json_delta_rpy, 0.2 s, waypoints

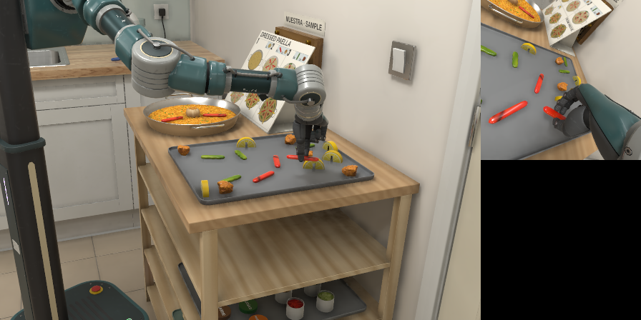R 359 -615 70, -1 0 -100, 84 54 -1, 12, tips 15 34 124, 24 60 126, 7 61 125, -10 41 60, -21 40 54. Base. Camera -540 -1327 519, 64 67 -38, 72 -69 1

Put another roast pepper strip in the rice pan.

{"arm": {"position": {"x": 14.3, "y": 54.1, "z": 14.2}, "rotation": {"roll": 0.1, "pitch": 0.0, "yaw": 8.0}, "grip": 0.00, "thumb": {"thumb_x": 0.9, "thumb_y": 6.5, "thumb_z": -1.7}, "index": {"index_x": -0.6, "index_y": -3.5, "index_z": -1.0}, "middle": {"middle_x": -0.2, "middle_y": -3.0, "middle_z": -1.1}, "ring": {"ring_x": -0.2, "ring_y": 0.2, "ring_z": -0.4}, "little": {"little_x": 0.5, "little_y": 0.0, "little_z": 0.0}}}
